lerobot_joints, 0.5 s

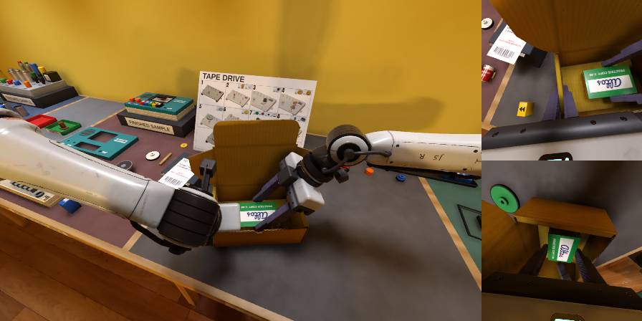R joints 91 60 -99 121 -83 52 -26, 413 -111 46, 11 53 -84, -99 13 -5, 69. L joints 109 12 -116 123 -117 70 -68, 419 9 32, 50 -7 -86, -13 -99 0, 9. Torso joints 278. Base. Camera 152 -14 456, 75 -13 -65, -17 -99 0
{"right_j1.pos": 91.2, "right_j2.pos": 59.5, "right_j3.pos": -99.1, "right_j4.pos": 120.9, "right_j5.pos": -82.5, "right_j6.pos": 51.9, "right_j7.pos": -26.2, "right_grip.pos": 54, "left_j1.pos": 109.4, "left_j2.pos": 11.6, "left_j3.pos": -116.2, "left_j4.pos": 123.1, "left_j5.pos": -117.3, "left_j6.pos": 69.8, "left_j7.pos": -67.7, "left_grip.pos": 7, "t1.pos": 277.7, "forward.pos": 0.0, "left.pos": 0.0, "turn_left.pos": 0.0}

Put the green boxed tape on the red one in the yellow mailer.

{"right_j1.pos": 93.0, "right_j2.pos": 60.4, "right_j3.pos": -97.9, "right_j4.pos": 122.6, "right_j5.pos": -82.6, "right_j6.pos": 53.4, "right_j7.pos": -24.9, "right_grip.pos": 66, "left_j1.pos": 109.0, "left_j2.pos": 11.7, "left_j3.pos": -116.6, "left_j4.pos": 122.8, "left_j5.pos": -117.4, "left_j6.pos": 69.4, "left_j7.pos": -67.9, "left_grip.pos": 5, "t1.pos": 277.3, "forward.pos": -0.1, "left.pos": 0.0, "turn_left.pos": 0.0}
